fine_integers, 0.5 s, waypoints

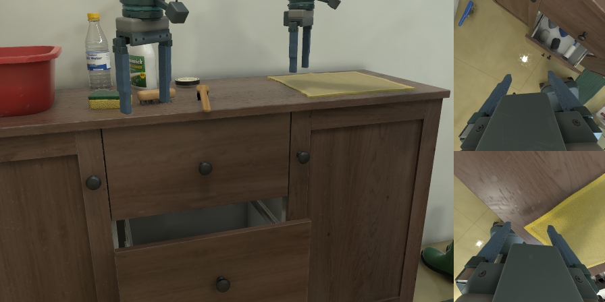R 632 -218 881, 0 0 -100, 0 -100 0, 80. L 724 291 882, 9 -4 -100, -14 -99 3, 79. Camera 250 862 1038, 46 -83 -33, -88 -48 -2
63241,-21797,88073,31385,-7,-7,8000,72394,29101,88167,30947,-2087,1381,7922

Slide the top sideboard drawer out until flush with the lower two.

54528,-16311,88073,31393,-8,-10,8000,73613,20647,89167,29153,-6305,4381,6422
